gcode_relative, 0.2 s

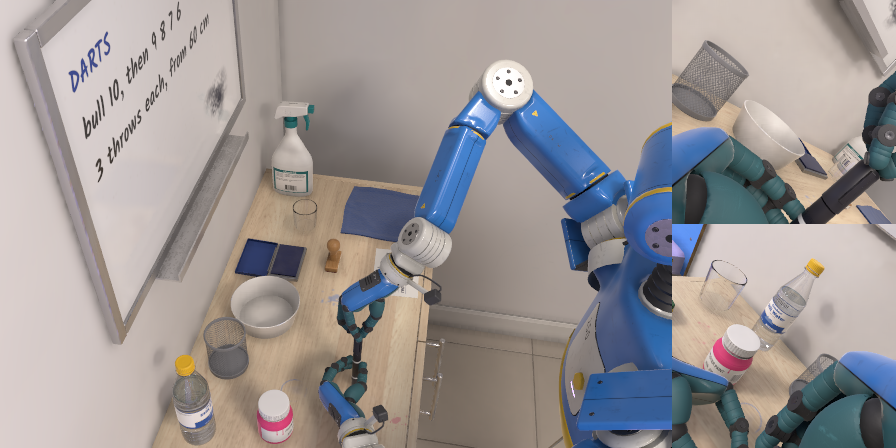R 517 -14 151, 0 11 -99, 94 34 4, 0, tips 15 42 124, 24 49 125, 5 49 123. L 519 1 68, -20 -97 -12, -98 19 6, 11, tips 16 -33 124, 22 -59 126, 5 -60 125. Base. Camera 394 779 1149, 16 -72 -67, -97 -23 2

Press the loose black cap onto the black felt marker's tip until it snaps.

T1 G91 G1 X-0.5 Y-0.3 Z5.5
T2 G91 G1 X0.0 Y0.0 Z0.0 A0.0 B0.0 C0.0 S0.0
